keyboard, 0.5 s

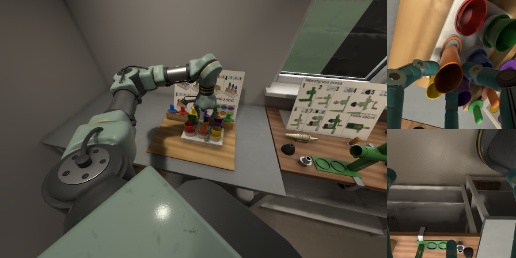R 502 334 -129, 0 100 0, -75 0 66, 142, tips 0 -82 147, 71 41 147, -71 41 147. L 50 424 451, 0 100 0, -66 0 75, 33, tips 0 23 147, 23 -13 146, -21 -12 146. Base. Head 41 47. Camera 591, 0 74 68, 100 0 0

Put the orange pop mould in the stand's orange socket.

L> a1 f38 w1 x15 thumb 0 -1 -1 index -1 0 0 middle 1 0 0
